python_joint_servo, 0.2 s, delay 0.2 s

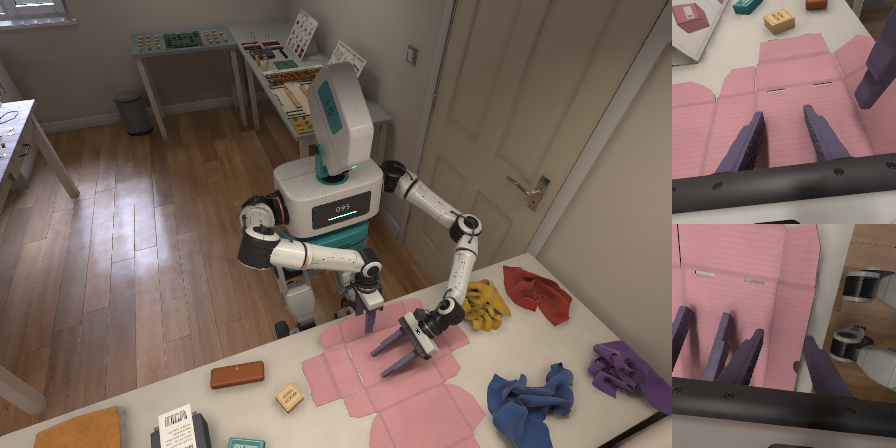R joints 119 15 -118 109 -73 64 -3, 393 -38 54, 8 -1 -100, -100 5 -8, 58. L joints 76 28 -90 76 -53 48 -66, 521 -49 19, -4 -80 -60, -100 5 0, 56. Torso joints 271. Base. Camera 895 -398 1054, -65 32 -69, 43 90 2
right.servo_j([2.075, 0.262, -2.057, 1.909, -1.266, 1.119, -0.046])
right.gripper.move(0.058)
left.servo_j([1.326, 0.481, -1.574, 1.324, -0.922, 0.838, -1.154])
left.gripper.move(0.056)
torso.move(0.271)
base.move(0.000, 0.000, 0.000)

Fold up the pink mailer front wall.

right.servo_j([2.078, 0.272, -2.043, 1.845, -1.248, 1.152, -0.110])
right.gripper.move(0.056)
left.servo_j([1.316, 0.463, -1.609, 1.304, -0.957, 0.835, -1.149])
torso.move(0.269)
